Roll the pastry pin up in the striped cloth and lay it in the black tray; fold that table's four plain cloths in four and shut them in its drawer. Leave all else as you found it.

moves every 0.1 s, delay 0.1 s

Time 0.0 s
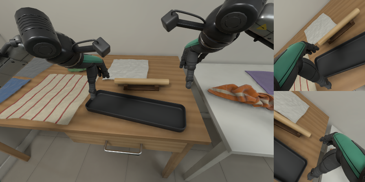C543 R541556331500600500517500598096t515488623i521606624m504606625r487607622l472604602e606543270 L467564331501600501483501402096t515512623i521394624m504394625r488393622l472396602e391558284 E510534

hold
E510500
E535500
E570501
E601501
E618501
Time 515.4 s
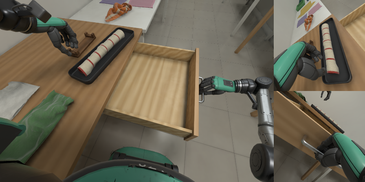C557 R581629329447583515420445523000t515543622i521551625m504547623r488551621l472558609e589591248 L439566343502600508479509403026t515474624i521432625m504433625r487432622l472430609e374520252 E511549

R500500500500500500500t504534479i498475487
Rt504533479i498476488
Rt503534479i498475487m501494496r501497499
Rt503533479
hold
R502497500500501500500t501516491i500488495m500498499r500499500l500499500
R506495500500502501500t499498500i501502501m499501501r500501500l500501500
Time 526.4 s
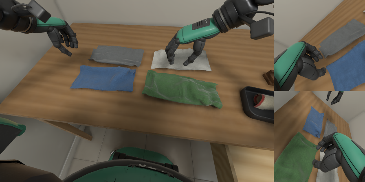C557 R536571325495600501404495528032t515524624i521570626m504570625r488571622l472573609e611554261 L439565343502600508479509403026t515474624i521432625m504433625r487432622l472430609e374520251 E511549

hold
hold
hold
hold
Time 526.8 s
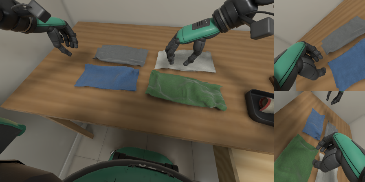C557 R536571325495600502404495528032t515524624i521570626m504570625r488571622l473573609e611554261 L439565343502600508479509403026t515474624i521432625m504433625r487432622l472430609e374520252 E511549

R502503498t500495500i500505500m500505500r500505500l500505500
R505507496t500490500i500510500m500510500r500510500l500510500
R508511494500501499500t500490500i500510500m500510500r500510500
R511514493l500506500
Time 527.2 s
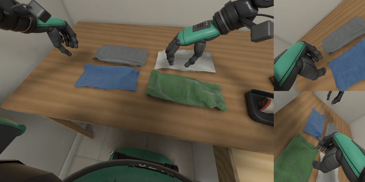C557 R537573324496600502404495528045t515517624i521577626m504577625r488578622l472580610e612555258 L439565342502600508479509403026t515474624i521432625m504433625r487432622l472430609e374520252 E511549

R513519491499501499500
R515522489499501499500
R515523488499502498500
R515523489
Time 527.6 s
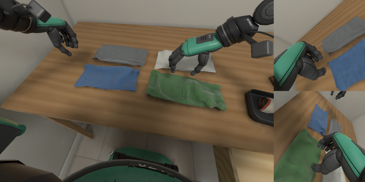C557 R543581320497600501405497530053t515513624i521581626m504581625r488581622l472584610e616557250 L439565342502600508479509403026t515474624i521432625m504433625r487432622l472430609e374520252 E511549

R512525492500501499500
R509526495
R505525497
R503522498
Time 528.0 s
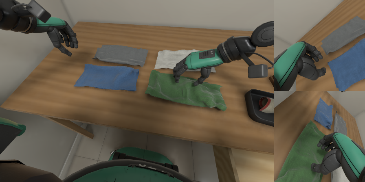C557 R547591317499600501405498532053t515513624i521581626m504581625r488581622l473584610e618559244 L439565343502600508479509403026t515474624i521432625m504433625r487432622l472430609e374520252 E511549

R502517499
R502512499
R501506500
hold
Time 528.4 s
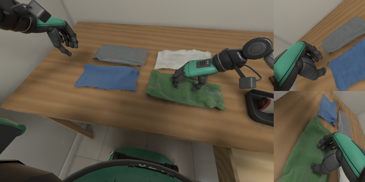C557 R548598317499600501405498532053t515513624i521581626m504581625r488581622l473584610e618560242 L439565342502600508479509403026t515474624i521432625m504433625r487432622l472430609e374520252 E511549

hold
hold
R500501500
R500503500
R500504499
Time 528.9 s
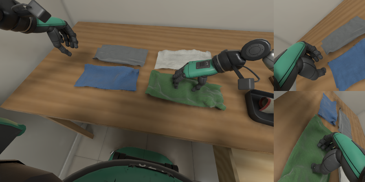C557 R548599317499600501405498532053t515513624i521581626m504581625r488581622l473584610e618561242 L439565342502600508479509403026t515474624i521432625m504433625r487432622l472430609e374520252 E511549

R500503499
R500503500
R500503500
R499504500
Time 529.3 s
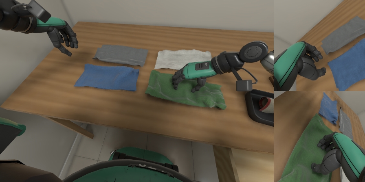C557 R548600317499600501405498532054t515513624i521581626m504581625r488581622l473584610e618561242 L439565343502600508479509403026t515474624i521432625m504433625r487432622l472430609e374520252 E511549

hold
Rt501500500
hold
R501503500
Rt501501501
Rm500501501
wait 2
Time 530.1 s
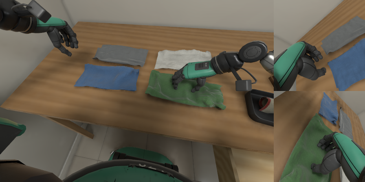C557 R548600317499600501405499532054t515512625i521581626m504581626r488581622l473584610e618561242 L439565343502600508479509403026t515474624i521432625m504433625r487432622l472430609e374520252 E511549

hold
Rm500501500
R500503500499500500500
hold
Rt501500500m500501500
hold
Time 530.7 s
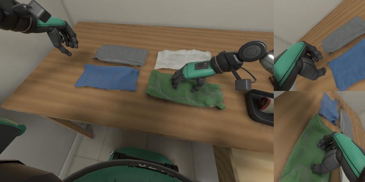C557 R548600317499600500405499532054t515512625i521581626m504581625r488581622l473584610e618561243 L439565343502600508479509403026t515474624i521432625m504433625r487432622l472430609e374520252 E511549

Rm500501500
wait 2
R500503499t500505500i500494500m500495500r500494500l500496500
Rt500511500i500489500m500489500r500489500l500491500
Rt500512500i500488500m500488500r500488500l500490499
Rt500512500i500487500m500488500r500488500l500490499
R500504500t501512500i500493500m500495500r500494500l500491500
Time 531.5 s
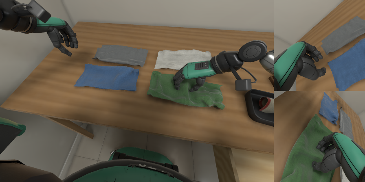C557 R548600317499600500405499532033t514521625i521569626m504569625r488568622l473573609e618561243 L439565343502600508479509403026t515474624i521432625m504433625r487432622l472430609e374520252 E511549

Rt501505499i500495499m500495500r500496500l500495500
Rt501506499l500496500
R500503500t501507498i500495499m500499499r500495500l500494500
Rt502516496i499491498m500497499r500495500l500494500
